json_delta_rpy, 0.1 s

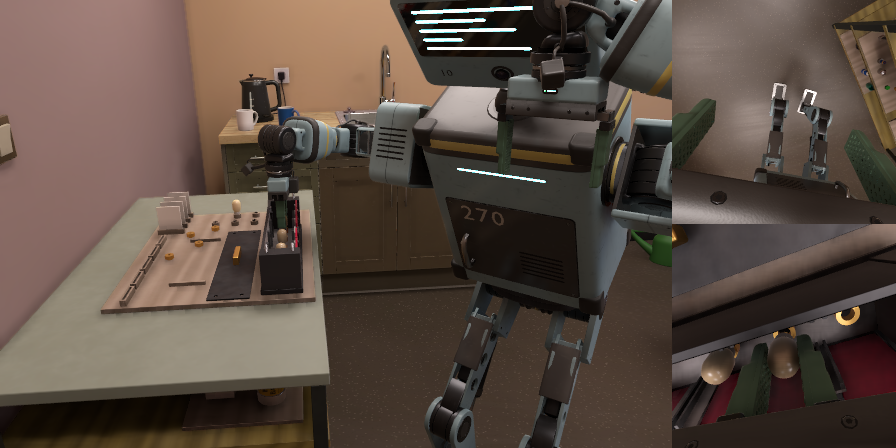R 200 -547 79, 0 0 -100, -80 -60 0, 23. L 401 161 353, 0 0 -100, 0 -100 0, 110. Base. Camera 1127 391 546, -73 -60 -34, -63 78 -3

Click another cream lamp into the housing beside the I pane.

{"right": {"position": {"x": 0.0, "y": -0.7, "z": -4.4}, "grip": 0.00}}
